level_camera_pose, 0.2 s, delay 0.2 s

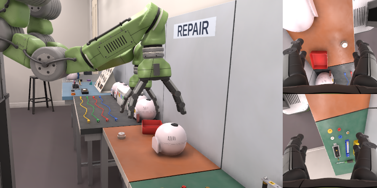R 46 176 681, 8 100 -6, 99 -7 10, 126, tips 18 -74 147, 18 74 147, -18 74 147, -18 -74 147. L 0 254 997, 0 100 0, -100 0 0, 126, tips 18 74 147, 18 -74 147, -18 -74 147, -18 74 147. Base. Camera 402, 0 19 98, 100 -2 0
R511544420508600494599493510126t500500500i500500500m500500500r500500500 L500563499500600500400500500126t500500500i500500500m500500500r500500500 B500500500

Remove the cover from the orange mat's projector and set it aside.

R518552441535593487580478555126 L503562500500600500400500505126
